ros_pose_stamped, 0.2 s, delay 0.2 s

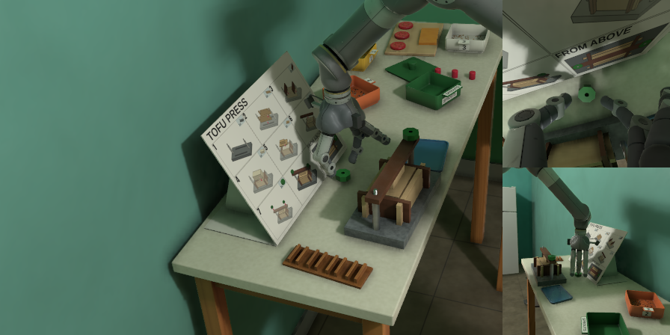R 667 -55 52, 0 0 -100, -29 -96 0, 52, tips 0 -38 175, 30 124 157, 0 36 178, -30 125 157. Base. Camera -20 1197 1015, 51 -66 -55, -83 -54 -12
pose: {position: {x: 0.6666, y: -0.0554, z: 0.0516}, orientation: {x: 0.989, y: -0.145, z: -0.002, w: 0.001}}
gripper: {position: 0.0516}
thumb: {thumb_x: 0.0000, thumb_y: -0.0384, thumb_z: 0.1753}
index: {index_x: 0.0303, index_y: 0.1241, index_z: 0.1574}
middle: {middle_x: 0.0000, middle_y: 0.0365, middle_z: 0.1776}
ring: {ring_x: -0.0303, ring_y: 0.1246, ring_z: 0.1571}
base: {forward: 0.0000, left: 0.0000, turn_left: 0.000}

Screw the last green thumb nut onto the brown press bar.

pose: {position: {x: 0.6667, y: -0.0557, z: 0.0491}, orientation: {x: 0.989, y: -0.147, z: -0.001, w: 0.001}}
gripper: {position: 0.0518}
thumb: {thumb_x: 0.0000, thumb_y: -0.0391, thumb_z: 0.1752}
index: {index_x: 0.0303, index_y: 0.1240, index_z: 0.1574}
middle: {middle_x: 0.0000, middle_y: 0.0366, middle_z: 0.1776}
ring: {ring_x: -0.0303, ring_y: 0.1246, ring_z: 0.1573}
base: {forward: 0.0001, left: 0.0000, turn_left: 0.000}
